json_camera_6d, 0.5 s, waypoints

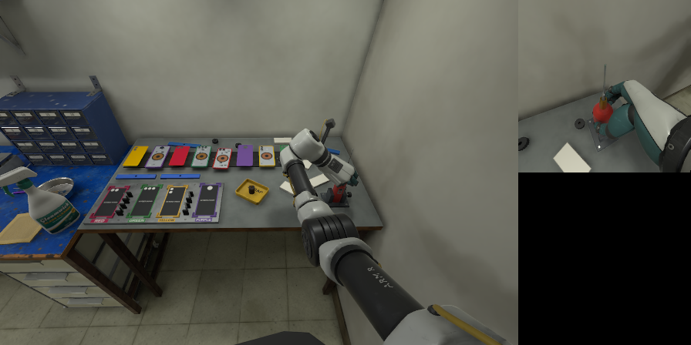R 297 15 785, 37 33 87, 74 47 -49, 36, tips 14 20 124, 24 71 125, 6 72 125, -10 42 56, -22 42 51. Base. Head -13 42. Camera 682, 0 -73 -69
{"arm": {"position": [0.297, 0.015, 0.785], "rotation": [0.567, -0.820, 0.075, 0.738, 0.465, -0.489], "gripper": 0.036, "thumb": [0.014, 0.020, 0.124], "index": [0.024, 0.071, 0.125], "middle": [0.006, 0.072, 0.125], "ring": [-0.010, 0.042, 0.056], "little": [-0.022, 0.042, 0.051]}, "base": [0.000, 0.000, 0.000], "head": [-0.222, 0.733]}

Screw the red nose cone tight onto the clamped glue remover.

{"arm": {"position": [0.298, 0.015, 0.786], "rotation": [0.237, -0.947, 0.217, 0.961, 0.196, -0.195], "gripper": 0.044, "thumb": [0.014, 0.016, 0.124], "index": [0.024, 0.075, 0.125], "middle": [0.006, 0.076, 0.125], "ring": [-0.009, 0.040, 0.059], "little": [-0.022, 0.041, 0.052]}, "base": [0.000, 0.000, 0.000], "head": [-0.221, 0.733]}
